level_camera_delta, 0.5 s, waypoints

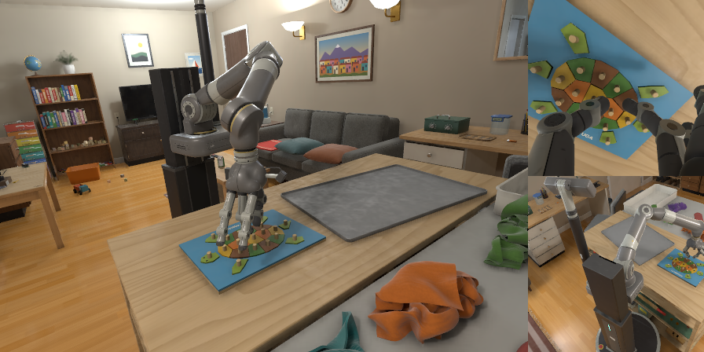R -59 378 729, 0 100 -1, -41 0 -91, 18, tips 0 -22 175, 30 113 166, 0 20 178, -30 113 166. Base. Camera 476, -2 32 95, 100 8 0

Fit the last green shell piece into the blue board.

R504404532500500500509t500495500i500511492m500505500r500511492 B500500500
